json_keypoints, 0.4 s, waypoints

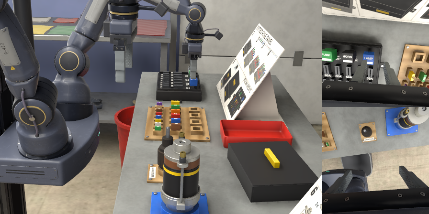R 325 -328 292, 0 0 -100, 0 -100 0, 110. L 489 281 105, 0 0 -100, 5 -100 0, 38. Base. Camera 477 -1353 596, -6 93 -36, 100 7 2
{"right": {"points": [325.4, -328.2, 411.5, 325.2, -263.3, 291.5, 325.2, -393.3, 291.6]}, "left": {"points": [489.5, 281.3, 224.5, 490.7, 252.5, 104.5, 487.7, 310.3, 104.5]}, "base": [0.0, 0.0, 0.000]}

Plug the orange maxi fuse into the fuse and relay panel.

{"right": {"points": [325.6, -328.9, 411.3, 325.3, -263.8, 291.3, 325.3, -393.8, 291.3]}, "left": {"points": [449.9, 119.9, 225.6, 450.8, 91.1, 105.5, 447.8, 148.9, 105.6]}, "base": [0.0, 0.2, 0.000]}
